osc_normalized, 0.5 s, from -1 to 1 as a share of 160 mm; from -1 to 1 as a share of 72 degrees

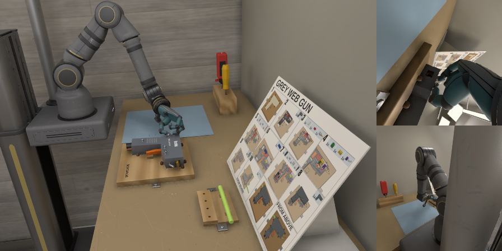R 405 -235 55, -30 -85 -43, 92 -37 10, 9, tips 14 24 90, 15 54 92, 6 37 62. Base. Camera 399 -1211 535, 7 90 -42, 99 -10 -6

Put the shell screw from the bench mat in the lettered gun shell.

[-0.001, -0.001, -0.006, 0.000, 0.000, 0.000, 0.94, -0.002, 0.027, -0.002, 0.000, -0.031, 0.000, 0.000, 0.000, 0.000, 0.000, 0.000, 0.000]
